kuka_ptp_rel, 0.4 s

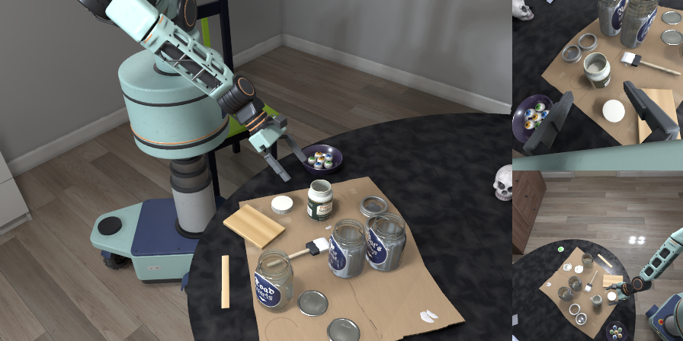R joints 107 60 53 123 24 -24 101, 359 -474 135, 59 -37 -72, -53 -85 0, 80. Torso joints 166. Camera 279 -1397 861, -1 78 -62, 100 -2 -5

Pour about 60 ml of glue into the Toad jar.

PTP_REL {A1 0.06, A2 0.76, A3 -0.12, A4 -0.28, A5 -0.71, A6 0.18, A7 -0.50}
